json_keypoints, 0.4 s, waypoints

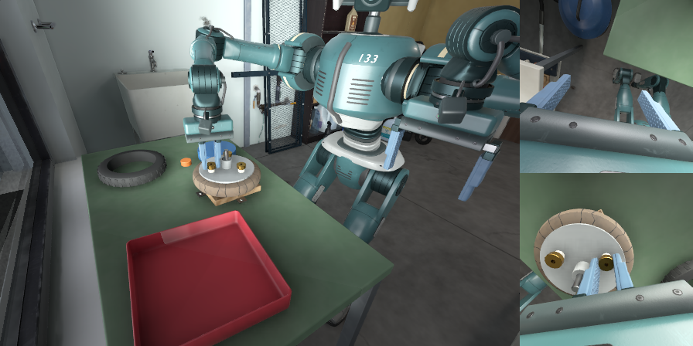R 493 -105 87, 0 -1 -100, 94 -34 0, 22. L 328 320 195, -2 1 -100, -1 -100 -1, 110. Base. Camera 781 415 412, -57 -64 -52, -76 65 3
{"right": {"points": [492.8, -104.5, 206.8, 473.1, -97.8, 86.7, 512.9, -112.4, 86.8]}, "left": {"points": [330.0, 318.9, 315.3, 327.5, 255.0, 194.7, 328.9, 385.0, 195.9]}, "base": [0.0, 0.0, 0.000]}

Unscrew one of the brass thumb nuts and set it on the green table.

{"right": {"points": [493.0, -104.6, 205.6, 477.1, -115.1, 85.6, 508.6, -95.1, 85.5]}, "left": {"points": [329.2, 320.5, 315.0, 327.5, 255.7, 194.9, 328.7, 385.7, 195.1]}, "base": [-0.2, -0.2, 0.000]}
